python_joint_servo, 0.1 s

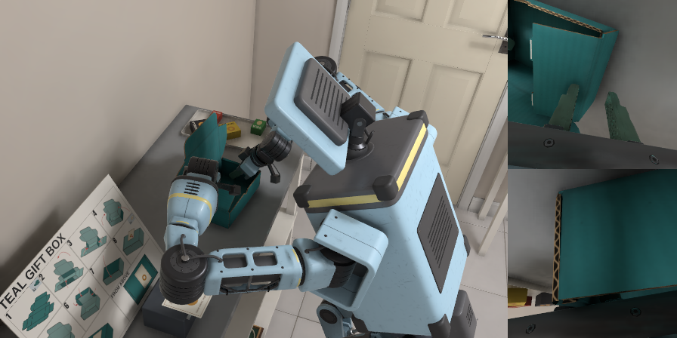R joints 135 32 -113 127 -130 77 -79, 513 -112 884, 64 -1 -77, -5 100 -5, 14. L joints 127 46 -89 117 93 -69 78, 488 113 940, 18 -36 -91, -6 92 -38, 35. Torso joints 352. Base. Camera -80 1048 1975, 32 -70 -63, -89 -45 5
right.servo_j([2.360, 0.550, -1.971, 2.214, -2.268, 1.347, -1.379])
right.gripper.move(0.014)
left.servo_j([2.218, 0.798, -1.552, 2.044, 1.620, -1.208, 1.354])
left.gripper.move(0.035)
torso.move(0.352)
base.move(0.000, 0.000, 0.000)

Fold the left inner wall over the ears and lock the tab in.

right.servo_j([2.357, 0.549, -1.977, 2.218, -2.288, 1.348, -1.372])
right.gripper.move(0.013)
left.servo_j([2.256, 0.730, -1.612, 2.078, 1.484, -1.204, 1.484])
left.gripper.move(0.036)
torso.move(0.351)
